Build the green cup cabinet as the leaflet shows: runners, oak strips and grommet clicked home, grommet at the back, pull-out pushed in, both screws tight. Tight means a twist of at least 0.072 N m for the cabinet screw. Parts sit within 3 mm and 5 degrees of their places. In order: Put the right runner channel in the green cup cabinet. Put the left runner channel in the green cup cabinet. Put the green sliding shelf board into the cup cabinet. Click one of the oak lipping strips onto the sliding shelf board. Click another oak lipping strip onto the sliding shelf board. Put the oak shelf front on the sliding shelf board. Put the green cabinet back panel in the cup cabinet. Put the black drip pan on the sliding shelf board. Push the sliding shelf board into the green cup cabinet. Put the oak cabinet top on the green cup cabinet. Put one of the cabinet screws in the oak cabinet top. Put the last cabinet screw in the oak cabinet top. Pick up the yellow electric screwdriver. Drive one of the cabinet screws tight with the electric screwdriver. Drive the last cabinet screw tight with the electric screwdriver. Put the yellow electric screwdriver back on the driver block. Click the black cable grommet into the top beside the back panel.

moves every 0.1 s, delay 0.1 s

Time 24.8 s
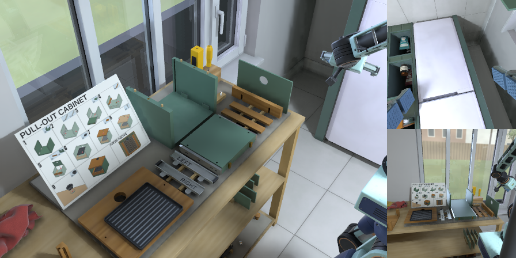C543 R630688533540562568414499552138e652589440

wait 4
Re504500504
hold
hold
Re503500504
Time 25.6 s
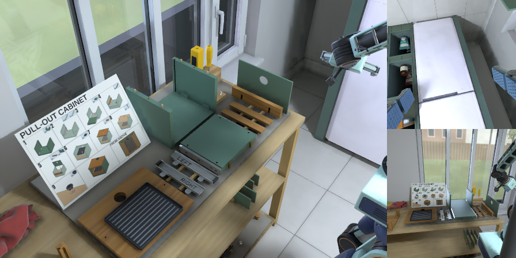C543 R630688533540562568414499551138e653589441

hold
hold
hold
hold
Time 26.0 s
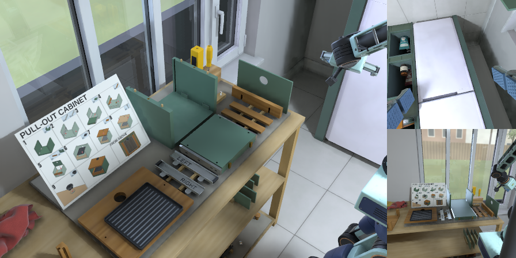C543 R630688533540562568414499552138e654589442

B502500500
B510501502
B524503504
B539505507
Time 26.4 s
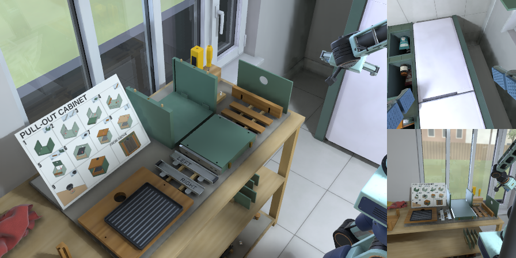C543 R629688534540562568414499551138e653589443

B551506508
B557506509
B559507510
B555507509
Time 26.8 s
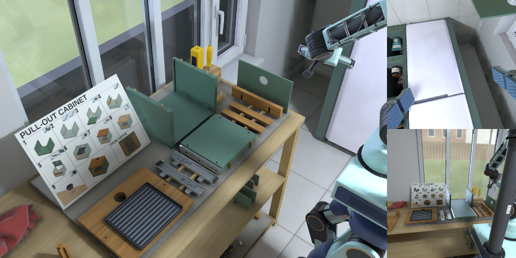C543 R610688545538562569413499549138e636589455

B546506508
B534504506
B519502503
hold
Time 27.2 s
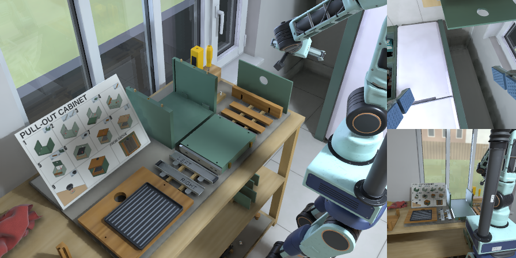C543 R590688556537562569412499547138e618589466

hold
hold
hold
hold
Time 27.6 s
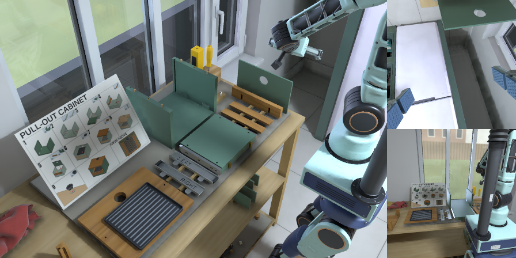C543 R590688557537562570412499547138e618589467

hold
R496498496500501500460
R491496491499503500460
R485494483499506499460
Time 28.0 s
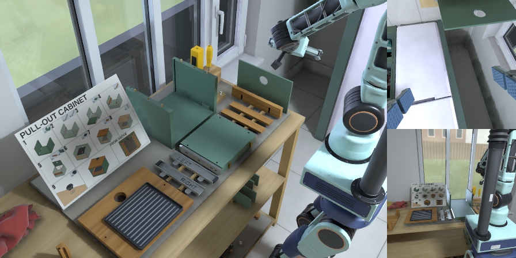C543 R589688556537562569412499548137e617589467

R480492476498508499460
R474493471498509500460
R471496468497510502460
R464505463495511507460
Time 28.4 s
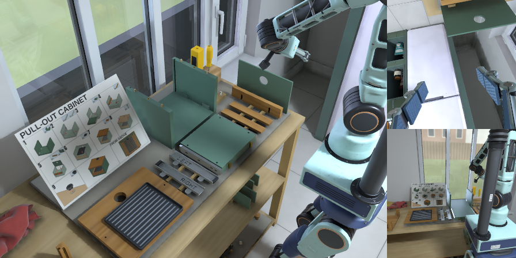C543 R580685547544563564418500557088e612589468

R459514459494513511460
R455522456494515515460
R452528457494516519469
R451533459495519522500
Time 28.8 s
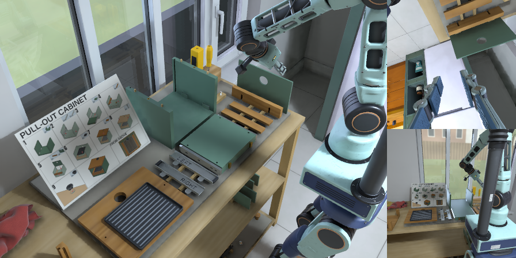C543 R563689529545574550430494571030e601590468

R451537463496522523500
R450540465497524525500
R449541467498525526500
R450540470499526526500
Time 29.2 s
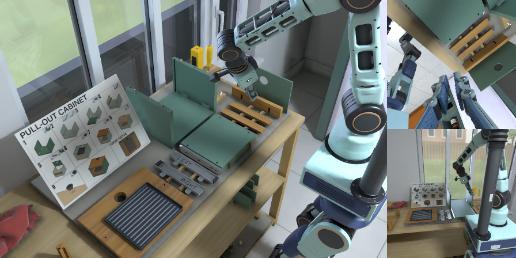C543 R542705513530589534460479589013e591593469

R449541473500528527500
R450540477501530527500
R450539479501532528500e474511487
R449532481501530530500
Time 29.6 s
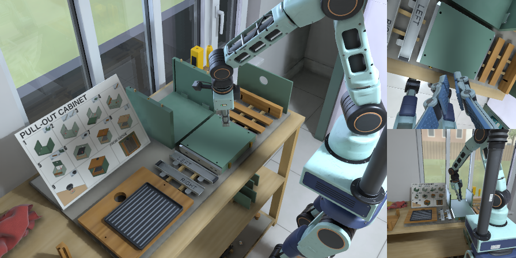C543 R521722501508596527508473596013e580597468

R450523483501527530500
R454512487501523530500
R456504490501519529500
R461500488501515527500
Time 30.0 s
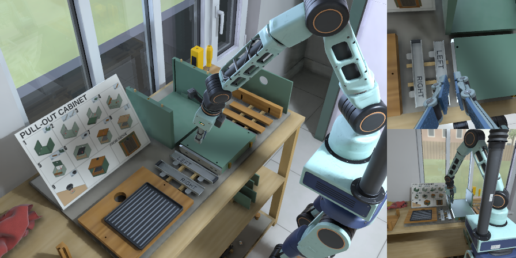C543 R500733494478593531555486582013e571602457

R465500485502510525500
R470502483504506523500
R486514485506501514500
R499528489508497506500
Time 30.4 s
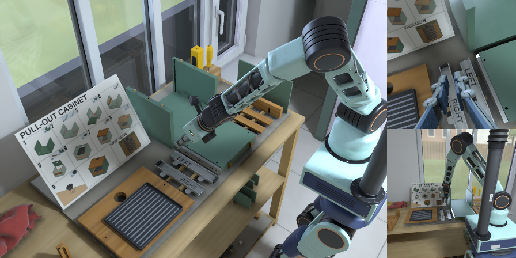C543 R485733487453580537569507572013e567612431

R507541498508495499500
R508544502506496496500
R504535504503498497500
R500522503
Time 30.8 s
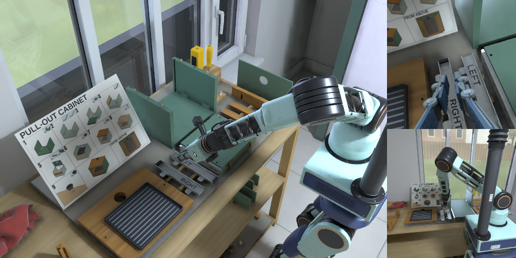C543 R486749485450575543565500576013e561631411

R499510502
hold
hold
hold
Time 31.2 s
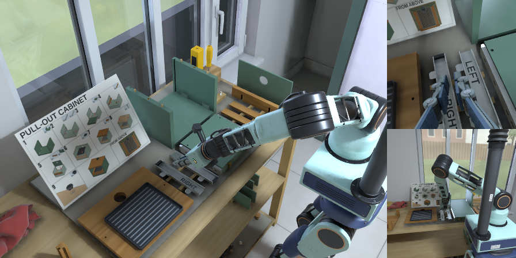C543 R486755485450575543564499576013e558637410

hold
R499506499499500500500
R498513499
R497520499499499500500
R496522498498499500500
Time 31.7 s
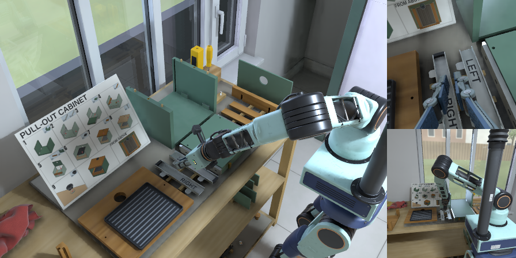C543 R485758485450576542564500576013e557639410

R498519499e492518497
R499514500e496515495
R500507499e498508498
R500503500
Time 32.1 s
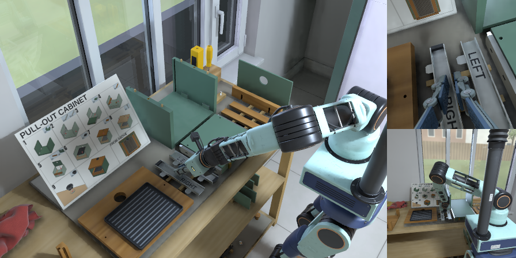C543 R484766485450576541564501577013e553647409

hold
hold
R501503500500500500487
hold
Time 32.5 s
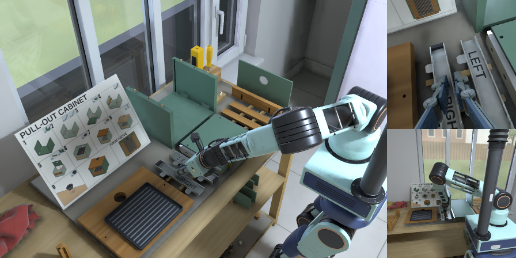C543 R484766485449576541564502577013e553647409

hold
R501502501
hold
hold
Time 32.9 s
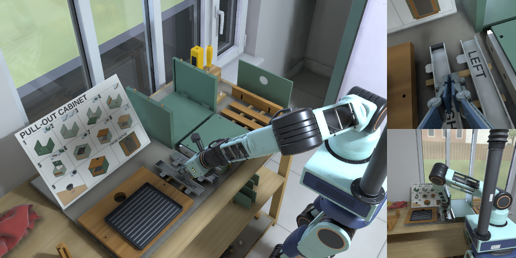C543 R484766485449576541564502577003e553647408

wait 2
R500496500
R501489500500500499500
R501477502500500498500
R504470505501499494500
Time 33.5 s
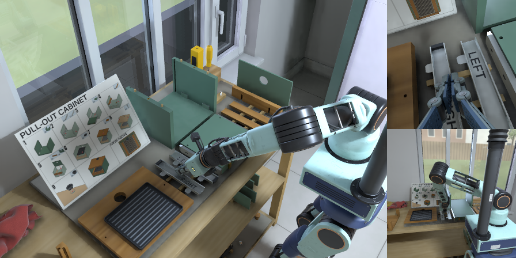C543 R484764485450576541564501577002e554645409

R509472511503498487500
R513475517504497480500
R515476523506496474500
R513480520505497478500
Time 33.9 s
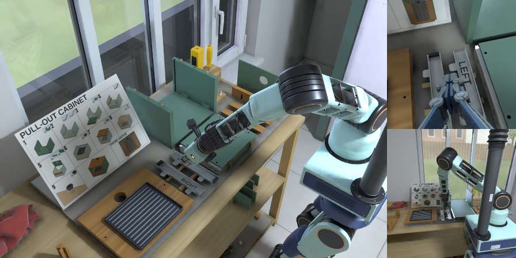C543 R488752489463582543561487578000e556626425

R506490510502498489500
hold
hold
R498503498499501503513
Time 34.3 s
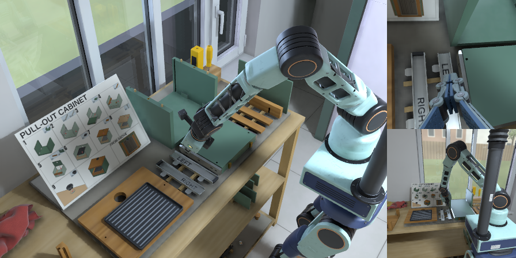C543 R492747495478586546554471579000e556617440

R496506494499501506500
R494511489498502511500
R492515486497503516500
R491517484496504518500
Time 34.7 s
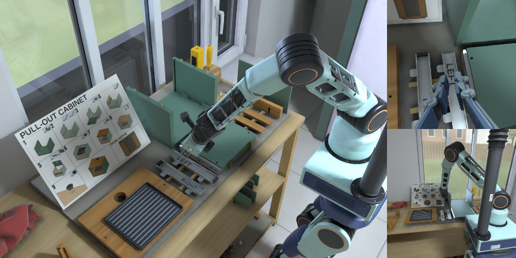C543 R490750492471585545557478579013e555620434

R490515484497504517500
R491511489498503513500
R494507493498502509500
R497503497499501505500
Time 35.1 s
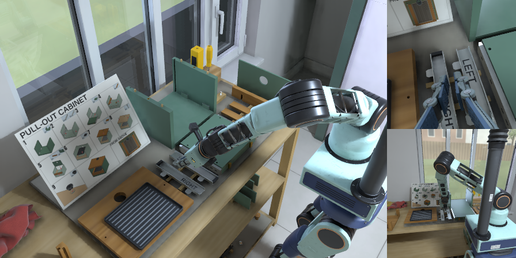C543 R486756486454578542565496576013e556635414

R500501499500500502500
hold
hold
R500506500
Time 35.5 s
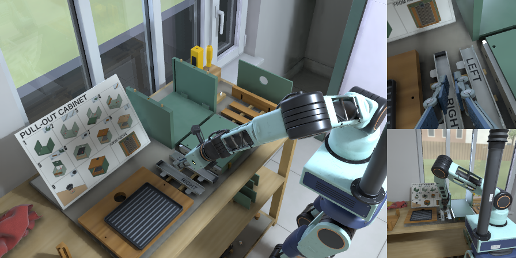C543 R485757485451576542565500576013e557638410

R500512500
R499517499499500501500
R499518499
R500516500500500501500
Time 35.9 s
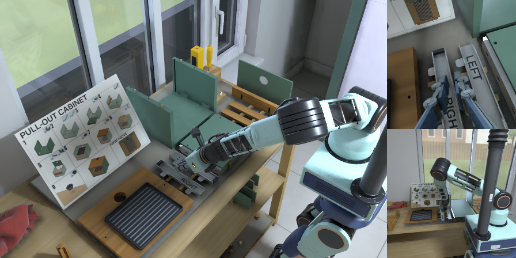C543 R485761485451576541565501576013e555642409

R500511500
R500506499
hold
hold
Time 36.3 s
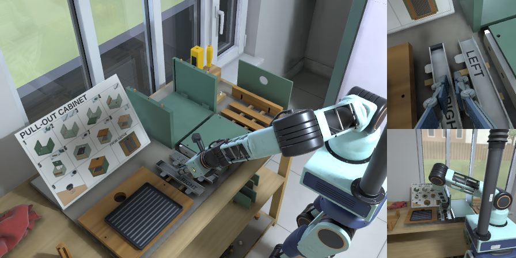C543 R485766485450576542565502576013e554648407

R501503500
hold
hold
R500503500500500499487
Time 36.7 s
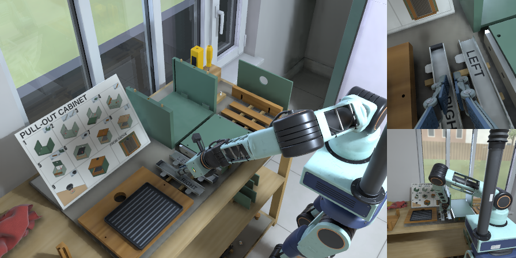C543 R485766485450576542565502576013e554648407

hold
R501503500
hold
hold
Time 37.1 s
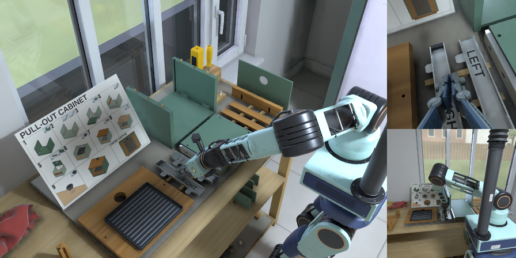C543 R485766485450576542565502576003e554648407

hold
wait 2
R501497500
R501489500
R502478502500499498500
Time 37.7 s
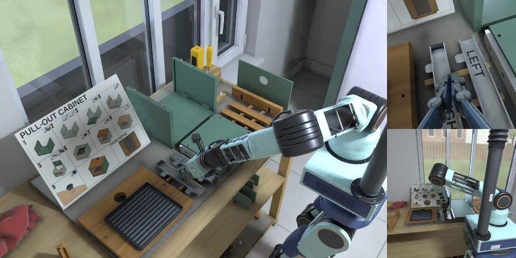C543 R485766484450576542565501576002e554647407

R504471505501499494500
R508470511502498487500
R512473517504497480500
R515475523506496475500
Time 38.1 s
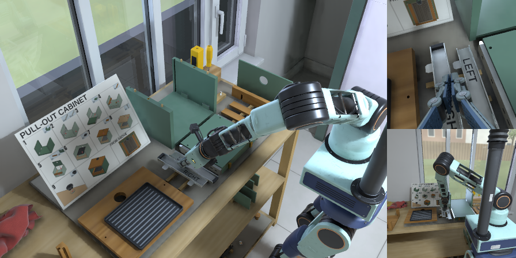C543 R487755487457580542564493577002e556631417

R516476526507496472500
R517475528507495470500
R518475528507495470500
R520479527508495471500
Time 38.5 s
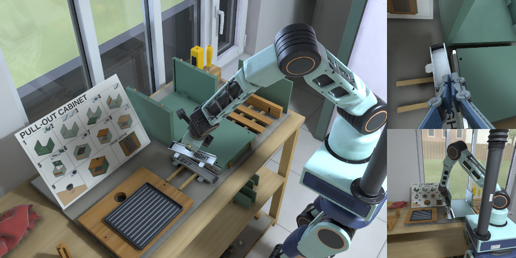C543 R494745498488586550550462578002e555617445

R521484528511496474500
R523492531517495480500
R525499533522493487500e486523477
R528505534527492492500
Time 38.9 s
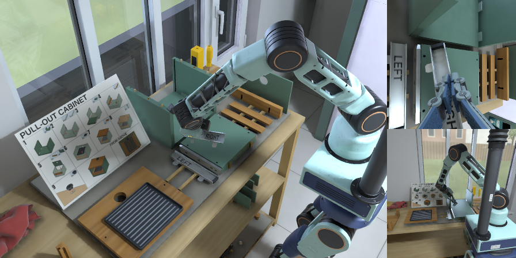C543 R503738511515575564525434571002e550621449

R529508536529491494500
R529509536530490495500
R529509535530490496500
R526508535528490496500
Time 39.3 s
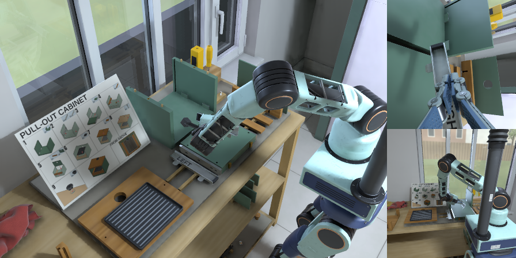C543 R515741526512542590510409541002e543639431

R521509537526491496500
R508509541519494498500
R494510545512496499500
R481510548505498499500
